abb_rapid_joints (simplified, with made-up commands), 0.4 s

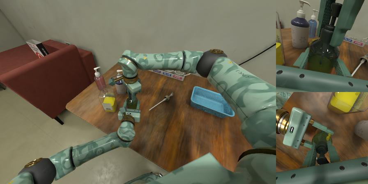R joints 92 29 -90 96 -129 105 111, 504 -114 133, -1 1 -100, 97 23 -1, 29. L joints 50 8 -90 89 -27 -67 -68, 513 -119 72, 88 -45 -14, -45 -89 0, 61. Torso joints 272. Base. Head -20 48. Camera 167 -27 555, 63 -23 -74, -34 -94 0
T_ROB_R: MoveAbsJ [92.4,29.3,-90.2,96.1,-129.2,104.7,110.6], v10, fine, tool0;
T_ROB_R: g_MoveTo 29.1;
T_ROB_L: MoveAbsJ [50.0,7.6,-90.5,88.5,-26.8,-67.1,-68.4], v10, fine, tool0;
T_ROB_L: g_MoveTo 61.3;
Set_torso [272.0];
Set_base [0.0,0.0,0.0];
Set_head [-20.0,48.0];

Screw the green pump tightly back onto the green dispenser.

T_ROB_R: MoveAbsJ [92.4,29.2,-90.2,96.0,-129.2,104.6,110.5], v10, fine, tool0;
T_ROB_R: g_MoveTo 21.6;
T_ROB_L: MoveAbsJ [49.9,7.5,-90.5,88.4,-26.8,-67.2,-68.3], v10, fine, tool0;
T_ROB_L: g_MoveTo 57.0;
Set_head [-19.9,47.9];
